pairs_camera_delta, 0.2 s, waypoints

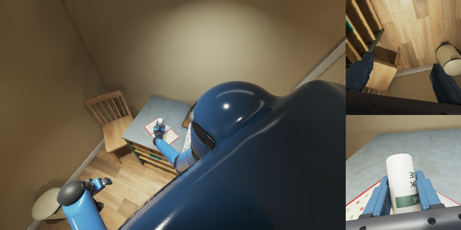R -112 70 1043, 0 -56 83, 100 0 0, 41. L -375 382 590, -12 51 85, -76 50 -41, 94. Base. Head -50 50. Camera 902, 0 -64 -77

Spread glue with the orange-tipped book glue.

R: position x=+12 y=-8 z=+6 rotation rx=+0.1 ry=+0.0 rz=+0.0 grip=-8 | L: position x=+0 y=+0 z=+0
